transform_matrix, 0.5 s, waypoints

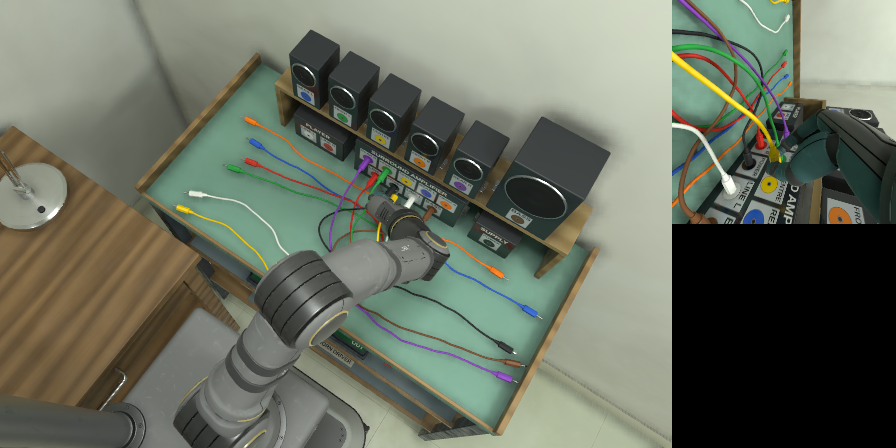R 539 10 98, 67 5 -74, -3 100 5, 3, tips 12 27 104, 14 48 105, 6 38 54. Base. Camera 111 -148 1062, 32 21 -92, 56 -83 0
matrix: -0.744 -0.025 0.667 0.539 0.015 0.998 0.054 0.010 -0.668 0.050 -0.743 0.098; gripper: 0.003; thumb: 0.012 0.027 0.104; index: 0.014 0.048 0.105; middle: 0.006 0.038 0.054
base: 0.000 0.000 0.000

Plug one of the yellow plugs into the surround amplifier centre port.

matrix: -0.742 -0.035 0.670 0.564 0.009 0.998 0.061 0.012 -0.670 0.051 -0.740 0.083; gripper: 0.000; thumb: 0.013 0.033 0.102; index: 0.014 0.042 0.103; middle: 0.005 0.038 0.054
